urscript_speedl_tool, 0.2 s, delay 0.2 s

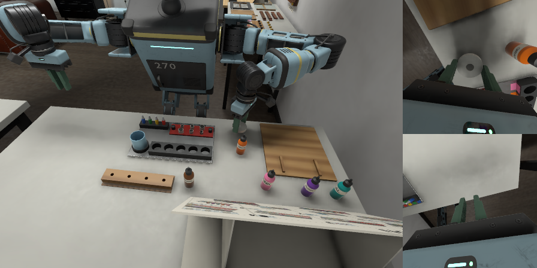R -482 374 602, 0 100 -1, -99 0 15, 19. L 158 505 552, 0 100 -1, -59 -1 -81, 56. Base. Camera 543, 1 71 70, 100 -2 0

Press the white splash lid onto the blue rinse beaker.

speedl(in_tool([0.000, 0.000, 0.000, 0.00, 0.00, 0.00]), a=5) # right
rq_move(212) # right
speedl(in_tool([-0.125, 0.151, -0.096, 0.00, 0.00, 0.00]), a=5) # left
rq_move(149) # left
set_base([0.000, 0.000, 0.00])
